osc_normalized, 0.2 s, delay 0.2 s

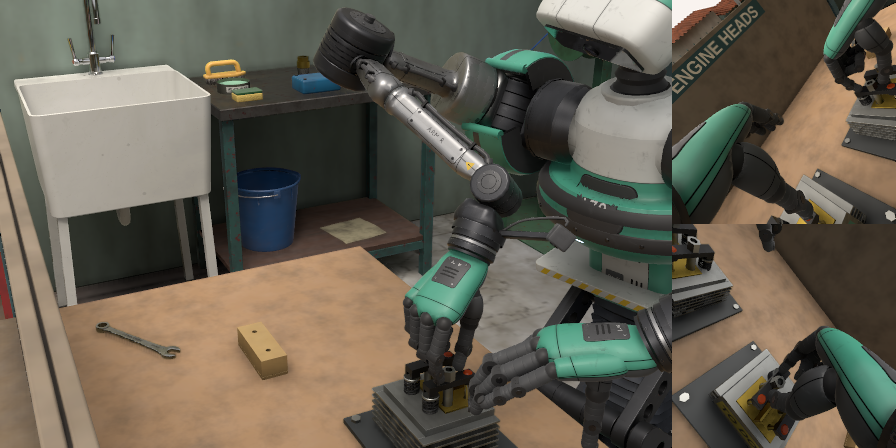R 443 18 913, 0 0 -100, 99 13 0, 13, tips 15 27 125, 15 66 125, 7 43 74, -10 40 66, -21 39 60. L 503 189 965, 24 -26 -94, -57 75 -35, 96, tips 15 12 123, 21 -106 124, 4 -106 125, -13 -107 122, -28 -104 102. Base. Camera 1060 577 1441, -58 -72 -38, -78 63 -2

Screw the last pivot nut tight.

[0.005, -0.001, 0.000, -0.006, -0.003, 0.146, 0.74, 0.000, 0.000, 0.000, 0.000, 0.000, 0.000, 0.000, 0.000, 0.000, 0.000, 0.000, 0.000, 0.000, 0.000, 0.000, 0.000, 0.000, 0.000, 0.000, 0.000, 0.000, -1.00, 0.000, 0.000, 0.000, 0.000, 0.000, 0.000, 0.000, 0.000, 0.000, 0.000, 0.000, 0.000, 0.000, 0.000, 0.000, 0.000, 0.000, 0.000]
